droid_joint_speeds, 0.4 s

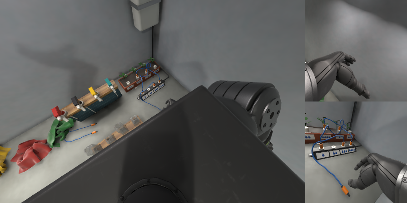R joints -45 12 -1 121 -23 -41 82, 273 -264 106, 29 25 -92, 65 -76 0, 19, tips 13 18 105, 13 61 105, 5 36 62, -8 33 55, -18 33 50. L joints 47 95 -7 143 61 -67 139, 432 283 710, 77 -56 -30, -60 -80 -3, 81, tips 13 10 103, 18 -89 104, 3 -89 105, -11 -90 102, -24 -88 86. Torso joints 916. Base. Head -34 66. Camera 99 -31 783, 34 -23 -91, -56 -83 0

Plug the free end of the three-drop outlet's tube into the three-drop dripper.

[0.05, 0.11, -0.17, -0.31, -0.40, 0.14, 0.56, 0.77, 0.000, 0.000, 0.000, 0.000, 0.000, 0.000, 0.000, 0.000, 0.000, 0.000, 0.000, 0.000, 0.000, 0.000, 0.000, 0.03, 0.04, -0.05, 0.00, 0.01, 0.04, 0.02, 0.00, 0.000, 0.000, 0.000, 0.000, 0.000, 0.000, 0.000, 0.000, 0.000, 0.000, 0.000, 0.000, 0.000, 0.000, 0.000, 0.000, 0.000, 0.000, 0.000, 0.00, 0.00]
